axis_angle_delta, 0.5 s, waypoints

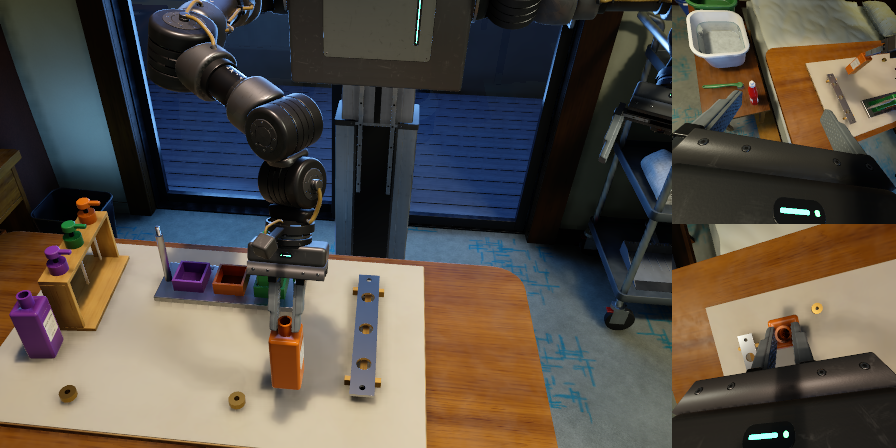R 698 -86 172, 44 -1 -90, 1 -100 1, 21. L 480 429 346, 69 -34 -64, -42 -91 3, 110. Base. Camera 1289 56 820, -79 -9 -61, -12 99 1

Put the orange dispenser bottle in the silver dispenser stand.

right position: -9.2 -6.3 6.6; rotation: 0.00 0.01 1.00 38.0; gripper: 1.3
left position: -0.1 0.0 0.0; rotation: 0.95 -0.10 0.30 0.1
base: 0.0 0.0 0.0
